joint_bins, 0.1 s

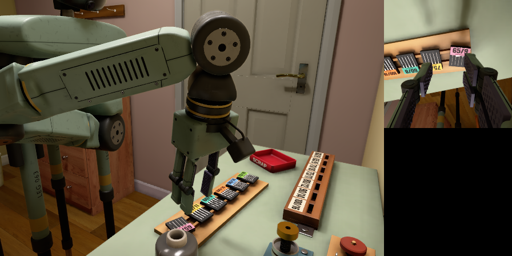R joints 82 109 -71 97 -56 111 54, 596 -201 997, -17 15 -97, -49 -87 -5, 42. Torso joints 582. Base. Camera 734 -570 1226, -35 89 -29, 93 37 1

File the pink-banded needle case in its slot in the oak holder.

126 130 117 121 134 131 125 89 128 128 128 128
